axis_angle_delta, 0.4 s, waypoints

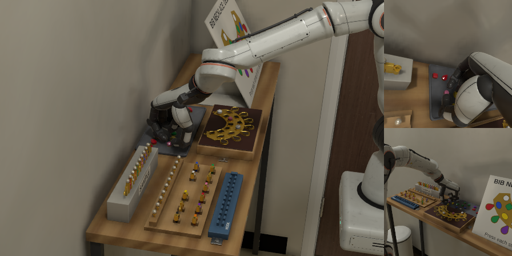R 659 109 859, 0 0 -100, 87 -49 0, 5, tips 24 47 155, 25 86 157, 9 61 105, -14 57 93, -30 56 84. Base. Camera 338 1573 1685, 16 -87 -46, -98 -19 4

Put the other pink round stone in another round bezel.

position: 0.0 0.0 -0.5; gripper: 0.0; thumb: 0.0 0.6 0.0; index: 0.1 -0.9 0.0; middle: 0.0 0.0 0.0; ring: 0.0 0.0 0.0; little: 0.0 0.0 -0.1
base: 0.0 0.0 0.0
